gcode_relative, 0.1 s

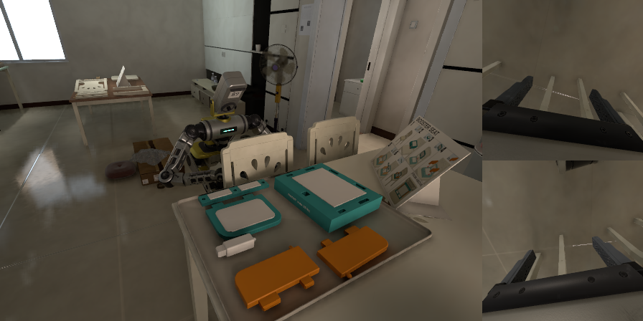R 357 -188 463, 0 0 -100, 0 100 0, 110. L 371 160 403, 0 0 -100, 0 100 0, 110. Base. Camera 1358 -701 1335, -75 48 -46, 53 85 2

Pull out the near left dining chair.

T1 G91 G1 X0.0 Y0.0 Z-6.5
T2 G91 G1 X0.0 Y-0.1 Z-7.1
